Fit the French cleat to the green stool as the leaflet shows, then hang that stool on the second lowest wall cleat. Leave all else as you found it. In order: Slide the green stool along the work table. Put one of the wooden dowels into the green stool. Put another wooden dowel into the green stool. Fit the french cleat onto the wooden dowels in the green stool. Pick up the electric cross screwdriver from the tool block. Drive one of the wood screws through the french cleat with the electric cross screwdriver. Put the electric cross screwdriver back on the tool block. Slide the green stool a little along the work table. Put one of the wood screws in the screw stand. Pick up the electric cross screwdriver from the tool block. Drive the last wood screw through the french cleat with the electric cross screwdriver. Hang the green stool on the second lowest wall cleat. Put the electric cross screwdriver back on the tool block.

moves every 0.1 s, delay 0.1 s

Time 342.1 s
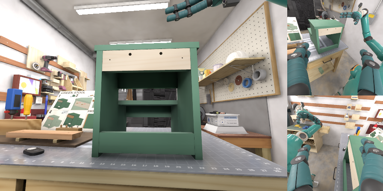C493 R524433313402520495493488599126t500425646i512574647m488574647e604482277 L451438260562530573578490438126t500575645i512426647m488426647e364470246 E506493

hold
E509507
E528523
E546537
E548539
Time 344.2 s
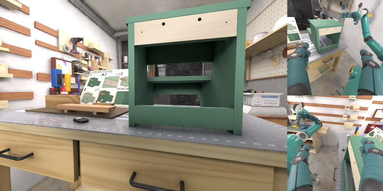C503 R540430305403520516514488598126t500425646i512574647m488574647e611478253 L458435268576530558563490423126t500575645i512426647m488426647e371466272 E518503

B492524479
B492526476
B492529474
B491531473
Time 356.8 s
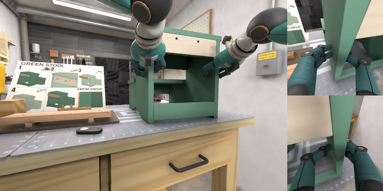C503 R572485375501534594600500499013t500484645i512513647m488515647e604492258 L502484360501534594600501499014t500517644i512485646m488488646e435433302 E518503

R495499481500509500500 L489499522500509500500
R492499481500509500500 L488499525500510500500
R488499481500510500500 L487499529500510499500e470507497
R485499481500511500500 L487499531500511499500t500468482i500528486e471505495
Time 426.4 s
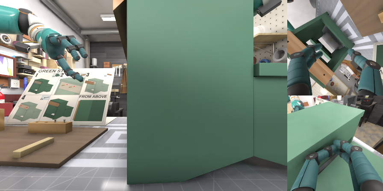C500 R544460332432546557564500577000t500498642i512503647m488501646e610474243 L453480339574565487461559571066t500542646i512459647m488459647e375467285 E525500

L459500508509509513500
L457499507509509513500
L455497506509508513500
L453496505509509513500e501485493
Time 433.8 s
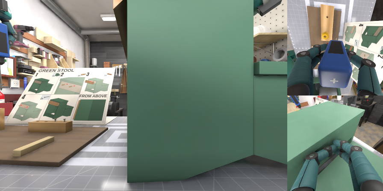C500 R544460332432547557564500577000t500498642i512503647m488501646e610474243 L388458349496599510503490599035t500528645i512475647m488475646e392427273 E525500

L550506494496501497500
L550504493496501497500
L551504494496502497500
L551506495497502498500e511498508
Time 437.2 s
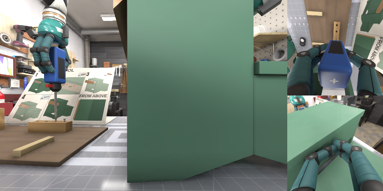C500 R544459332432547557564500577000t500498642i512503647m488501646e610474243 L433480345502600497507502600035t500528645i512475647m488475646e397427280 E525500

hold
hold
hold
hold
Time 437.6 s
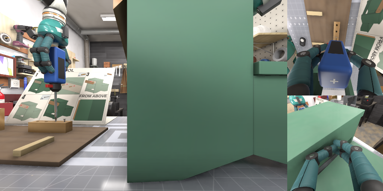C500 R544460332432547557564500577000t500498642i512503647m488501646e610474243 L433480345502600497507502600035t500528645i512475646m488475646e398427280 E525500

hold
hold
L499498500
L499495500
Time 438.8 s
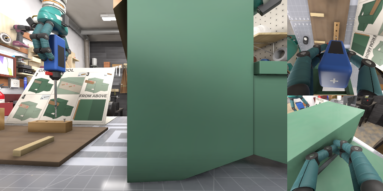C500 R544459332432547557564500577000t500498642i512503647m488501646e610474243 L433470345502600497507502600035t500528645i512475647m488475646e401424279 E525500

hold
hold
R504503502i500497498m500499499 L503490492
R510505507500500500500t500495502i500501499m500503500 L506483485499499500500
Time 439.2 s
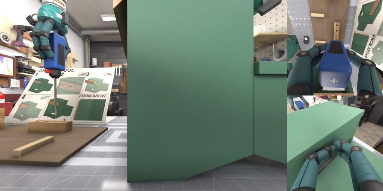C500 R545460333432547556564500577000t500498642i512503646m488501646e610474243 L434468343502600497507503600035t500528645i512475647m488475646e401424278 E525500

R509504518500501500500t500493503i500505500m500507501 L504485488499494496500
R503502531t500497503i500501500m500503501 L500491495499488492500
R498501538t500497502i500497499m500499500 L495494498499486489500
R496500536t500505498i500491497m500492497 L494495497499486488500
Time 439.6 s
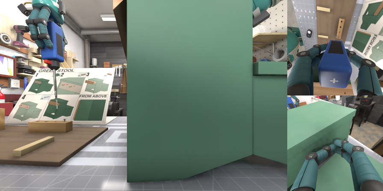C500 R547461345432547557564500577000t500494644i512505646m488505646e603473250 L434464340513599497492504600035t500528645i512475647m488475646e396425275 E525500

R495499525t500511494i500487495m500488495 L495496493498487487500
R494499513t500506497i500493497m500493497 L496496492497489486500
R493500505t500499500i500499500m500499500 L496497493496491485500
R492500502i500501500 L496500494495493484500
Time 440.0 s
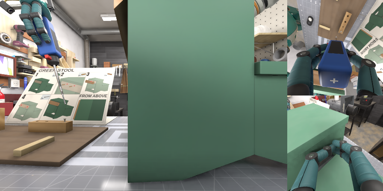C500 R544461352432547557564500577000t500494644i512502646m488502646e597471255 L432462337535594498476511597035t500528645i512475647m488475646e385434274 E525500

R493500500 L497502496494496483500
R493499499t500503500i500497499m500498499 L499504498493498484500e484528505
R493499499t500508497i500492496m500493496 L501504501492499484500e493514503
R493499500t500512494i500488494m500488494 L501503504491499484500t500465484m500530487e496512504
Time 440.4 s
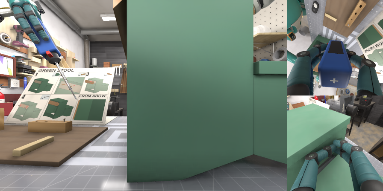C500 R542461352433547557565500576000t500497643i512503646m488503646e596471255 L432463336558581491477527593035t500528645i512476647m488475646e377446276 E525500

R493499500t500509495i500489495m500489495 L500504507491499484500e497516509
Rt500505498i500492497m500493497 L500503510491499484500e496522512
Rt500501500i500496499m500497499 L500502512491498484500e498525514
Rt500499500 L499499513492497484500e499524514
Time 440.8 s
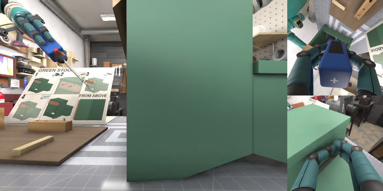C500 R542461352433547558565500576000t500497643i512503646m488502646e596471255 L433464340576563482483545588035t500528645i512476647m488475646e376454282 E525500

Rm500497499 L499498514493495484500e499521512
L499500514492494484500
L498497514493494484500
L498497513494493484500
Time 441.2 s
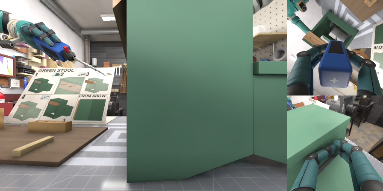C500 R542461352433547558565500576000t500496643i512503646m488503646e596471255 L433463347590540483490558581035t500528645i512476647m488475646e376463286 E525500

L498497511494492484500
L498497509495491485500
R493500499 L498497507496492487500e494499489
L499498504497493489500e491513492
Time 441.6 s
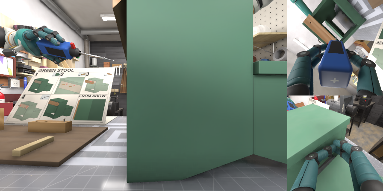C500 R542461352433547558565500576000t500496643i512503646m488502646e596471255 L434462351597520491493565576035t500528645i512476646m488475646e374462283 E525500

L498499503497494490500e490521492
L499498502497494491500
L500499501498494491500
L500499500499495492500
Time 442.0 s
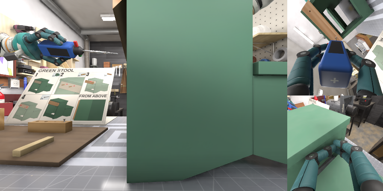C500 R542461352433547558565500576000t500496643i512503646m488502646e596471255 L435461353600503501497569572035t500528645i512476646m488475646e369472278 E525500

L499500500499496494500
L499499500499498496500
L499499500499499497500
hold
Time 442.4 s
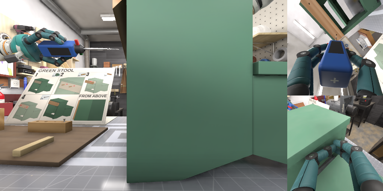C500 R542461352433547558565500576000t500496643i512503646m488502646e596471255 L435461353600497505499570571035t500528645i512476646m488475646e368476277 E525500

hold
hold
hold
hold
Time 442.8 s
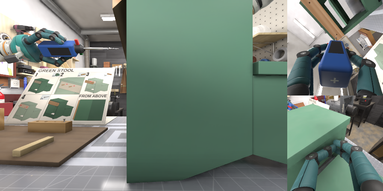C500 R542461352433547558565500576000t500496643i512503646m488502646e596471255 L435461353600496505499571571035t500528645i512476646m488475646e368476276 E525500

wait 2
L502501501
L504503502500500501500
L505503502501501501500
L505503502
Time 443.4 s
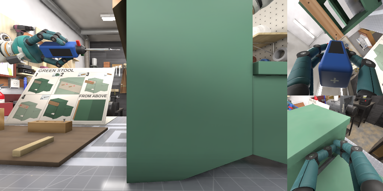C500 R542461352433547558565500576000t500496643i512503646m488502646e596471255 L436462354600497505499571571035t500528645i512476646m488475646e368476277 E525500

L504501502
L503500501
L502500500
L502500500
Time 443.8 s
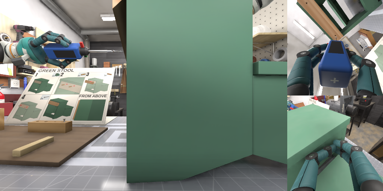C500 R542461352433547558565500576000t500496643i512503646m488502646e596471255 L438463354600497504499570571035t500528645i512476646m488475646e369475278 E525500

L503500500
L503499500
L502499500
L502500500
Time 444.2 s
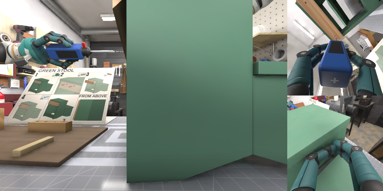C500 R542461352433547558565500576000t500496643i512503646m488502646e596471255 L440463354600497504499570571035t500528645i512476646m488475646e369475278 E525500

L504500500
L505499500
R493500499 L507499499
R492500499 L509499499
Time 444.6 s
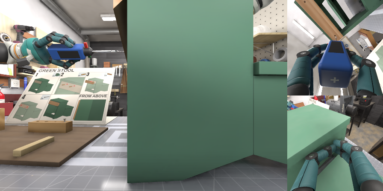C500 R542461352433547558565500576000t500496643i512503646m488502646e597471255 L441463355600497505499570571035t500528645i512476646m488476646e369475279 E525500

R491500499 L512498499
R490500499 L513498499500501501500t500463483i500530488m500528490
L513499498
R489500499
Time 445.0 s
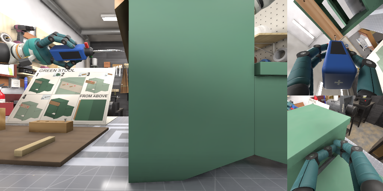C500 R543461352433547558565500576000t500497643i512504646m488503646e597471255 L442463355600497504499570571035t500529645i512477645m488477645e370475279 E525500

hold
L512496498
hold
hold
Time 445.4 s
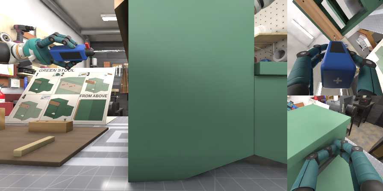C500 R543461352433547558566500576000t500497642i512504646m488503647e597471255 L442463355600497505499570571035t500529644i512477645m488477645e370474279 E525500

hold
hold
hold
hold
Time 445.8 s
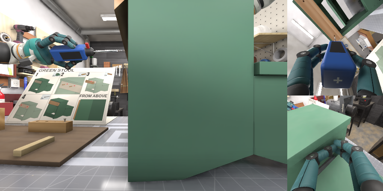C500 R543461352433547558566500575000t500497642i512505646m488503647e597471255 L442463355600497505499570571035t500529645i512477645m488477645e370474279 E525500

hold
hold
hold
hold
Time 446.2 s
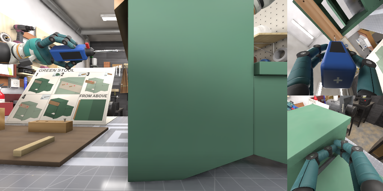C500 R543461352433547558566500575000t500497642i512505646m488503647e597471255 L443463355600497505499570571035t500529644i512477645m488477645e370474279 E525500

hold
hold
hold
hold
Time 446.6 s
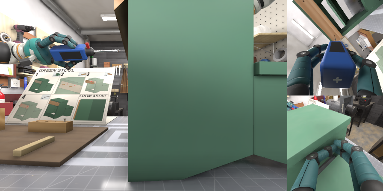C500 R543461352433547558566500575000t500498642i512505647m488503647e597471255 L443463355600497505499570571035t500528644i512476646m488476645e370474279 E525500

hold
hold
hold
hold
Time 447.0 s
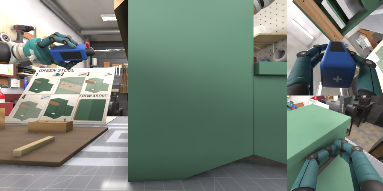C500 R543461352433547558566500575000t500498642i512505647m488503647e597471255 L443463355600498505498570571035t500528644i512476646m488476645e370474279 E525500

hold
hold
hold
hold
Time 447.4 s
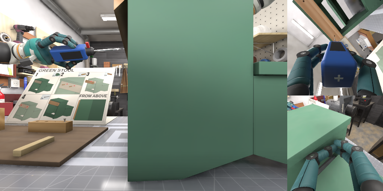C500 R543461352433547558566500575000t500498642i512505647m488503647e597471255 L443463355600497505498570571035t500529644i512476646m488477645e370474279 E525500

hold
hold
hold
hold
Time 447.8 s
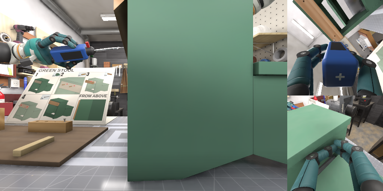C500 R543461352433547558566500575000t500498642i512505647m488503647e597471255 L443463355600497505499570571035t500529645i512477646m488477644e370475279 E525500

hold
R490500499 L505499498
R492500499 L502499499
L499498498
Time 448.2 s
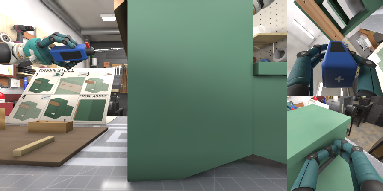C500 R543461352433547558566500576000t500497642i512505647m488503647e597471255 L443463355600497504499570571035t500529645i512477646m488477645e370475279 E525500

L496498498
L492499499
L489499499
L489500499
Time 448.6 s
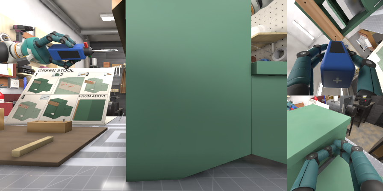C500 R542461352433547558565500576000t500497642i512504647m488503647e596471255 L441463354600498504499570571035t500529645i512476646m488476646e369475279 E525500

L490500499
L493499499t500463483m500528489
hold
hold
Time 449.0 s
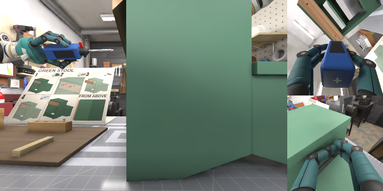C500 R542461352433547558565500576000t500497642i512504647m488503647e596471255 L438463354600498504499570571035t500529645i512476646m488476646e369475278 E525500

L499500500
hold
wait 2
L496500498503501507500
L494500495506501514500
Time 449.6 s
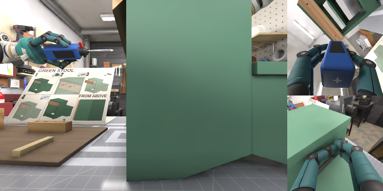C500 R542461352433547558565500576000t500497642i512504647m488503647e596471255 L437463354600499504498570571035t500529645i512476646m488476646e369474278 E525500

L496500490507502516500
L498502488507503516500
L499503486507503516500
L500503486506504516500
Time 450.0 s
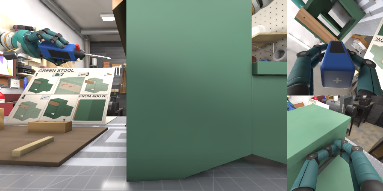C500 R542461352433547558565500576000t500497642i512504647m488503647e596471255 L437464350597524501484560579035t500529645i512476646m488476646e369469276 E525500

L500503487506505516500
L500503489506505516500
L500503491506506516500
L500502492506507515500
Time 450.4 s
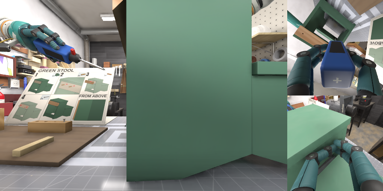C500 R542461352433547558565500576000t500497642i512504647m488503647e596471255 L437467344588547498477547585035t500529645i512476646m488476646e370465277 E525500

L500501494506507515500
L500501496506507515500
L500500498506507515500m500529488
L500500499505507515500
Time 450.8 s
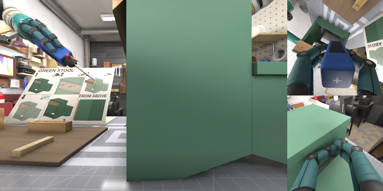C500 R542461352433547558565500576000t500497642i512504647m488503647e596471255 L437468342574566494477534591035t500529645i512476646m488476646e374457279 E525500

L500500500505507515500
L500501501505508515500
L501501502505508515500
L501501503505508515500
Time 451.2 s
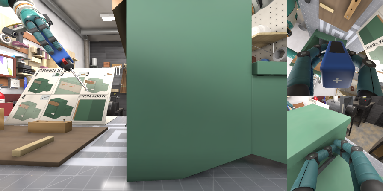C500 R542461352433547558565500576000t500497642i512504647m488503647e596471255 L438469342556582492482521596035t500529645i512476646m488476646e380447281 E525500

L502502503505508515500
L502502502505508515500
L502502502504509515500
L503503502504509515500
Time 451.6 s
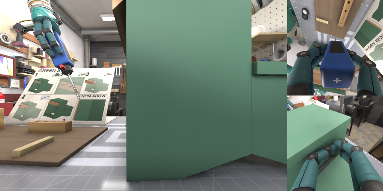C500 R542461352433547558565500576000t500497642i512504647m488503647e596471255 L439470343537592493489512599035t500529645i512476646m488476646e386441283 E525500

L503504502504508515500e516489505
L502504501504508515500e515490504
L501503500503507512500
L501502500502506509500
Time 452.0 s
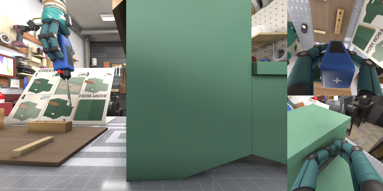C500 R542461352433547558565500576000t500497642i512504647m488503647e596471255 L440472344514599495500505600035t500529645i512476646m488476646e394435285 E525500

L500502500501504507500
L499502499501503505500
L499501499501502503500
L499500500501501502500
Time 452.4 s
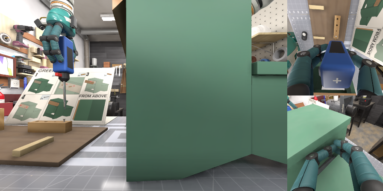C500 R542461352433547558565500576000t500497642i512504647m488503647e596471255 L440473344502600497507503600035t500529645i512476646m488476646e397432285 E525500

hold
hold
hold
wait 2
L499503499501500500500
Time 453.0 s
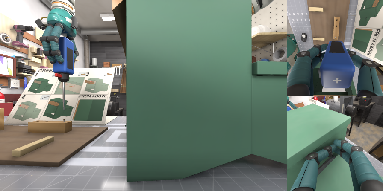C500 R542461352433547558565500576000t500497642i512504647m488503647e596471255 L440474344500600497508503600035t500529645i512476646m488476646e398432285 E525500

L500508498502500501500
L500510497
L500509497501500501500
L499506499
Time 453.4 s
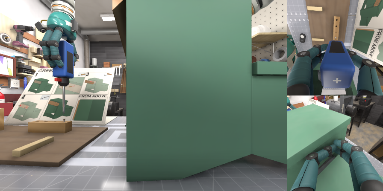C500 R542461352433547558565500576000t500497642i512504647m488503647e596471255 L441477344499600499508501600035t500529645i512476646m488476646e396433285 E525500

L499504500
L499503500
L499503499
hold
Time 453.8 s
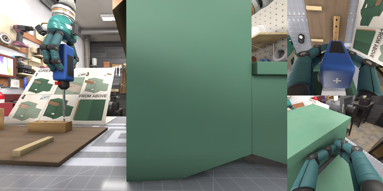C500 R542461352433547558565500576000t500497642i512504647m488503647e596471255 L441480344498600500508500600035t500529645i512476646m488476646e396433285 E525500

L498501500
L499501500t500464484m500530487
L499501500
L499501500
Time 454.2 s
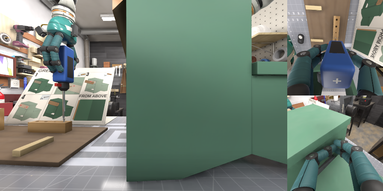C500 R542461352433547558565500576000t500497642i512504647m488503647e596471255 L441480344498600500508500600035t500529645i512476646m488476646e396434285 E525500

L498501499
L498502499
hold
L498503500
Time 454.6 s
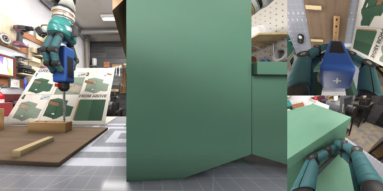C500 R542461352433547558565500576000t500497642i512504647m488503647e596471255 L441481344498600500508500600035t500529645i512476646m488476646e395434285 E525500

L498504500
hold
hold
hold
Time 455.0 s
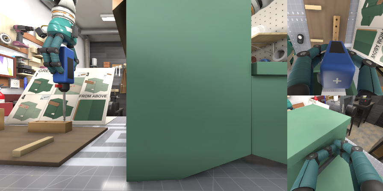C500 R542461353433547558565500576000t500497642i512504647m488503647e596471255 L441481344498600500508500600035t500529645i512476646m488476646e395434285 E525500

hold
L498502500500500500500
hold
hold
